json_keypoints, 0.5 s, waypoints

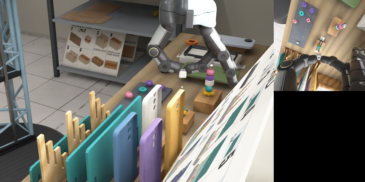R 779 100 141, 0 0 -100, 72 69 -1, 8, tips 0 -18 158, 30 109 169, 0 13 160, -30 100 174. Camera 1310 -550 531, -64 61 -47, 69 72 0
{"arm": {"points": [779.4, 100.5, 260.5, 768.9, 90.3, 140.6, 789.0, 109.5, 140.5], "thumb": [0.0, -18.1, 157.6], "index": [30.3, 109.4, 169.3], "middle": [0.0, 13.0, 159.7], "ring": [-30.3, 100.0, 173.9]}}

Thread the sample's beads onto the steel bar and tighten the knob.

{"arm": {"points": [779.9, 100.7, 237.2, 772.2, 93.2, 117.3, 786.7, 107.0, 117.2], "thumb": [0.0, -15.1, 155.9], "index": [30.3, 110.9, 168.6], "middle": [0.0, 9.7, 157.6], "ring": [-30.3, 99.7, 174.1]}}
